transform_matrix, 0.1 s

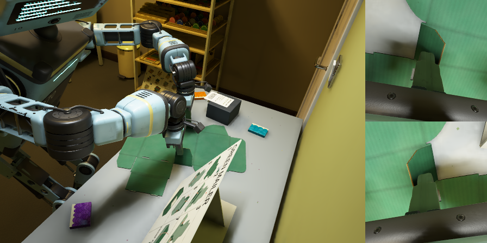R 605 -114 56, 18 8 -98, -3 -100 -9, 0. L 613 71 56, 17 -8 -98, -3 -100 8, 0. Base. Camera 660 -774 705, -6 79 -62, 99 14 7
right matrix: 0.983 -0.031 0.180 0.605 -0.045 -0.996 0.078 -0.114 0.177 -0.085 -0.980 0.056; gripper: 0.000
left matrix: 0.985 -0.030 0.169 0.613 -0.017 -0.996 -0.083 0.071 0.171 0.079 -0.982 0.056; gripper: 0.000
base: 0.000 0.000 0.000

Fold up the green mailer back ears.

right matrix: 0.983 -0.030 0.182 0.606 -0.057 -0.988 0.141 -0.095 0.176 -0.148 -0.973 0.039
left matrix: 0.986 -0.030 0.167 0.613 -0.006 -0.989 -0.145 0.051 0.169 0.142 -0.975 0.039
